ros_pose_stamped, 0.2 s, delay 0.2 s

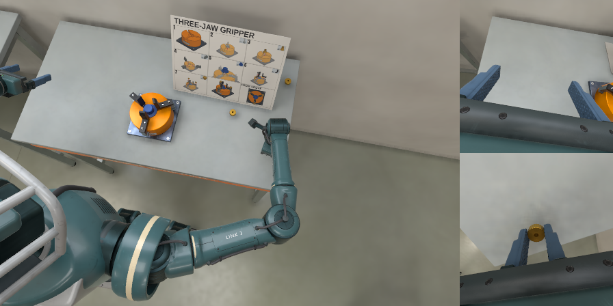R 472 -455 51, -1 -1 -100, 99 -14 -1, 26. L 487 384 239, 74 -6 -67, -8 -100 0, 110. Base. Camera 150 -385 1079, 25 7 -97, 23 -97 -1
right_pose: {position: {x: 0.4724, y: -0.4553, z: 0.0513}, orientation: {x: 0.755, y: 0.656, z: -0.005, w: 0.000}}
right_gripper: {position: 0.0256}
left_pose: {position: {x: 0.4875, y: 0.3841, z: 0.2390}, orientation: {x: 0.913, y: -0.037, z: 0.406, w: 0.018}}
left_gripper: {position: 0.1100}
base: {forward: 0.0000, left: 0.0000, turn_left: 0.000}

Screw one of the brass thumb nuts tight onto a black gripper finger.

right_pose: {position: {x: 0.4872, y: -0.3542, z: 0.0802}, orientation: {x: 0.754, y: 0.656, z: -0.005, w: -0.001}}
right_gripper: {position: 0.0000}
left_pose: {position: {x: 0.4878, y: 0.3843, z: 0.2387}, orientation: {x: 0.913, y: -0.037, z: 0.406, w: 0.018}}
